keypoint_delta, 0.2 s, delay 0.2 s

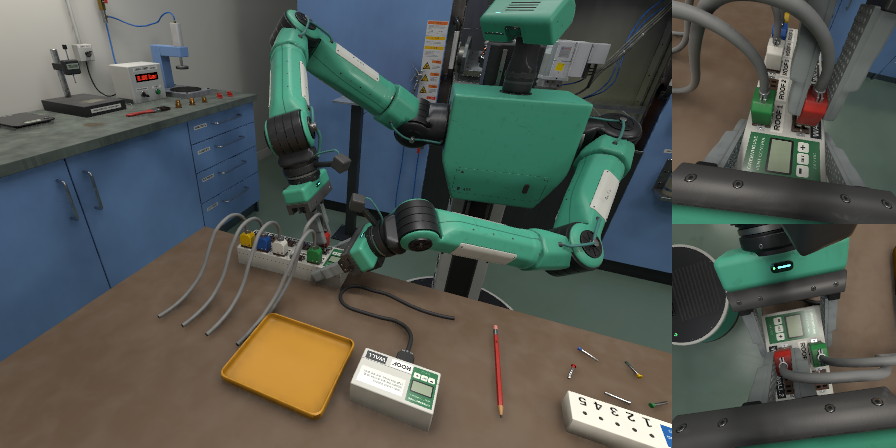R -15 379 618, 30 95 -11, -34 0 -94, 17. L -5 433 599, -75 60 27, 34 0 94, 78. Camera 460, 2 50 87, 100 -3 0

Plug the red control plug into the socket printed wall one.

R499506499494499484505499515 L499512500497500490504500509
